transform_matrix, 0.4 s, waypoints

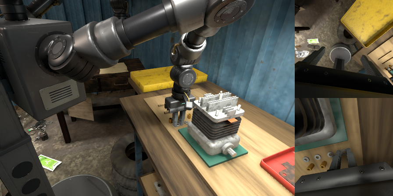R 360 -442 864, 0 0 -100, -85 52 0, 18. L 551 48 1102, 0 0 -100, 0 -100 0, 110. Camera -173 -690 1297, 70 53 -48, 61 -79 0
right matrix: -0.522 -0.853 0.001 0.360 -0.853 0.522 -0.004 -0.442 0.002 -0.003 -1.000 0.864; gripper: 0.018
left matrix: 1.000 0.000 0.000 0.551 0.000 -1.000 0.000 0.048 0.000 0.000 -1.000 1.102; gripper: 0.110

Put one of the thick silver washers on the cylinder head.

right matrix: -0.522 -0.853 -0.002 0.360 -0.853 0.522 0.001 -0.443 0.000 0.002 -1.000 1.013; gripper: 0.000
left matrix: 1.000 0.002 0.000 0.551 0.002 -1.000 0.000 0.048 0.000 0.000 -1.000 1.102
